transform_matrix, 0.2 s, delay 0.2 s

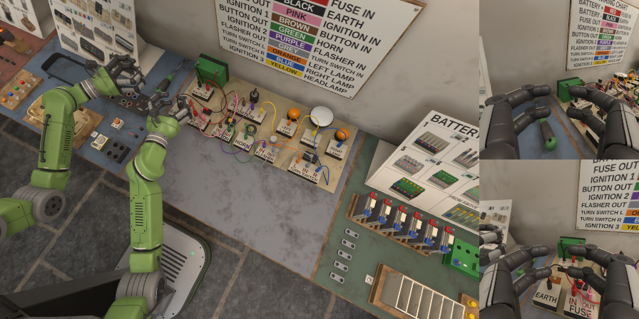R 615 32 175, 95 28 -12, 28 -96 0, 23, tips 19 -19 130, 18 20 130, -18 19 130, -18 -19 130. L 659 196 177, 88 -46 -10, -46 -89 0, 22, tips 18 19 130, 18 -19 131, -18 -19 131, -18 19 131. Base. Camera 329 -350 790, 29 16 -94, 46 -89 -1
right matrix: 0.116 0.278 0.954 0.615 0.031 -0.961 0.276 0.032 0.993 -0.002 -0.120 0.175; gripper: 0.023; thumb: 0.019 -0.019 0.130; index: 0.018 0.020 0.130; middle: -0.018 0.019 0.130; ring: -0.018 -0.019 0.130
left matrix: 0.090 -0.462 0.882 0.659 -0.046 -0.887 -0.460 0.196 0.995 0.001 -0.101 0.177; gripper: 0.022; thumb: 0.018 0.019 0.130; index: 0.018 -0.019 0.131; middle: -0.018 -0.019 0.131; ring: -0.018 0.019 0.131
base: 0.000 0.000 0.000

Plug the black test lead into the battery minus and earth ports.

done
